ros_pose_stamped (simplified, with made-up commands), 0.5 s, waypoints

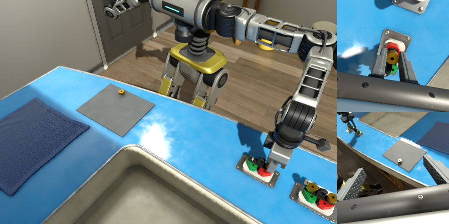R 250 -246 323, 46 77 -44, 86 -50 2, 110. L 305 601 60, 0 0 -100, 97 23 0, 23. Base. Camera 784 671 688, -48 -51 -72, -71 70 -3
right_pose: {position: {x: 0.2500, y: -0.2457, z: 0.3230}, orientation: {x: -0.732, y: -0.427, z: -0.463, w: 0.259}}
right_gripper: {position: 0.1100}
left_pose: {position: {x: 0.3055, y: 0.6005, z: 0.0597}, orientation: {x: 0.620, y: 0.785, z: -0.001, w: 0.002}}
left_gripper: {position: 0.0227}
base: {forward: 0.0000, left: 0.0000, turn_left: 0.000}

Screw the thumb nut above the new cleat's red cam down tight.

right_pose: {position: {x: 0.2500, y: -0.2458, z: 0.3231}, orientation: {x: -0.732, y: -0.427, z: -0.463, w: 0.259}}
left_pose: {position: {x: 0.3077, y: 0.5997, z: 0.0596}, orientation: {x: 0.855, y: 0.519, z: -0.001, w: 0.002}}
left_gripper: {position: 0.0377}
base: {forward: -0.0001, left: 0.0000, turn_left: 0.000}
